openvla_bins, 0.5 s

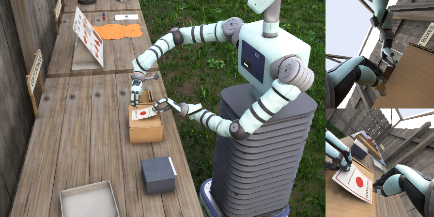R -124 -15 1591, -9 96 25, -22 23 -95, 0, tips 12 34 104, 18 41 105, 4 41 105. L -35 6 1594, -89 43 -16, 30 82 49, 0, tips 13 -35 105, 17 -45 105, 4 -45 106. Base. Camera 1008, 1 -83 -56

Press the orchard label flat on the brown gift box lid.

128 129 128 128 128 128 0 128 128 128 128 128 128 128 128 128 128 129 129 128 128 128 0 128 128 128 128 128 128 128 128 128 128 128 128
